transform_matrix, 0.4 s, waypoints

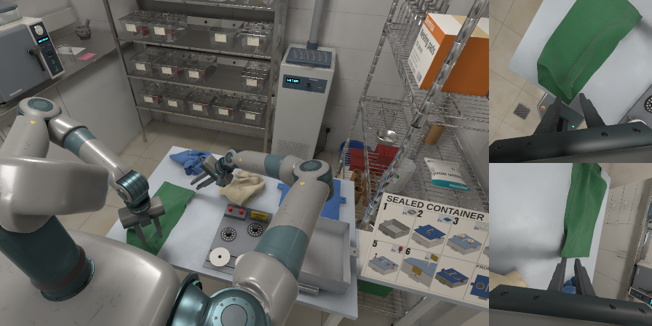R 660 106 64, 0 68 -73, 3 73 68, 20. L 381 155 69, 0 0 -100, 68 -73 0, 45. Base. Camera -52 -285 912, 71 19 -68, 27 -96 2
right matrix: -1.000 0.026 -0.001 0.660 0.018 0.729 0.685 0.106 0.019 0.684 -0.729 0.064; gripper: 0.020
left matrix: 0.732 0.681 0.003 0.381 0.681 -0.732 -0.001 0.155 0.002 0.003 -1.000 0.069; gripper: 0.045
base: 0.000 0.000 0.000

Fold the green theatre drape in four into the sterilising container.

right matrix: -0.945 0.327 -0.002 0.606 0.295 0.857 0.422 0.062 0.140 0.398 -0.906 0.131
left matrix: 0.935 0.354 -0.002 0.413 0.354 -0.935 -0.002 0.210 -0.002 0.001 -1.000 0.138
